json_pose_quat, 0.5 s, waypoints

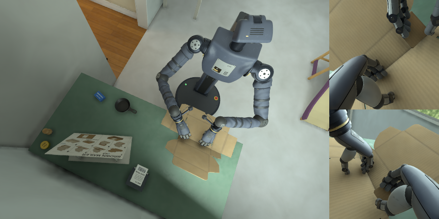R 561 -19 852, -4 33 -94, 69 69 21, 25, tips 15 26 124, 21 67 126, 4 67 125, -13 68 121, -28 70 109. L 542 106 802, 2 0 -100, -99 10 -2, 40, tips 17 -19 124, 21 -74 125, 4 -74 125, -13 -75 121, -27 -77 110. Base. Camera 806 -147 1981, -28 -8 -96, -43 90 5
{"right": {"position": [0.561, -0.019, 0.852], "rotation": [0.084, -0.365, -0.915, -0.149], "gripper": 0.025, "thumb": [0.015, 0.026, 0.124], "index": [0.021, 0.067, 0.126], "middle": [0.004, 0.067, 0.125], "ring": [-0.013, 0.068, 0.121], "little": [-0.028, 0.070, 0.109]}, "left": {"position": [0.542, 0.106, 0.802], "rotation": [0.006, -0.671, 0.742, -0.008], "gripper": 0.040, "thumb": [0.017, -0.019, 0.124], "index": [0.021, -0.074, 0.125], "middle": [0.004, -0.074, 0.125], "ring": [-0.013, -0.075, 0.121], "little": [-0.027, -0.077, 0.110]}, "base": [0.000, 0.000, 0.000]}

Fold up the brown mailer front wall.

{"right": {"position": [0.590, -0.040, 0.851], "rotation": [0.087, -0.362, -0.916, -0.147], "gripper": 0.026, "thumb": [0.015, 0.026, 0.125], "index": [0.021, 0.067, 0.125], "middle": [0.003, 0.068, 0.125], "ring": [-0.013, 0.069, 0.121], "little": [-0.028, 0.069, 0.110]}, "left": {"position": [0.572, 0.085, 0.785], "rotation": [0.011, -0.675, 0.738, -0.007], "gripper": 0.043, "thumb": [0.017, -0.015, 0.125], "index": [0.021, -0.075, 0.125]}, "base": [-0.026, -0.001, 0.051]}
